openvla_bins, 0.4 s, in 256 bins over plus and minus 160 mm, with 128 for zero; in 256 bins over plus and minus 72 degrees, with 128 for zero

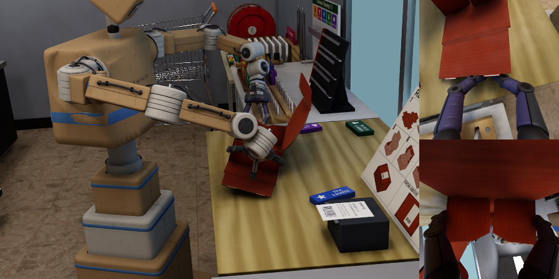R 143 54 1635, 4 20 98, -97 -24 9, 126, tips 0 -79 142, 0 86 138. L 173 -50 2012, -6 95 -30, -98 0 20, 7, tips 0 12 144, 0 -11 144. Base. Camera 669, -7 -94 -34

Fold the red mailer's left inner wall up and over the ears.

121 140 134 124 136 107 255 128 128 128 128 128 128 123 107 107 128 129 127 0 128 128 128 128 128 129 128 128 128
